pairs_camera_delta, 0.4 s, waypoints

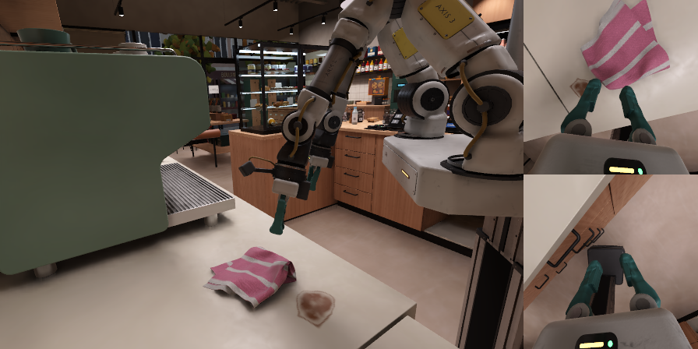R 149 28 836, -21 94 26, -6 -28 96, 26. L 33 100 547, -21 98 5, 15 -1 99, 28. Camera 364, -5 -96 -28

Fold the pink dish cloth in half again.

R: position x=+0 y=+0 z=+0 | L: position x=-12 y=+6 z=-55 rotation rx=+12.7 ry=-22.0 rz=-9.3
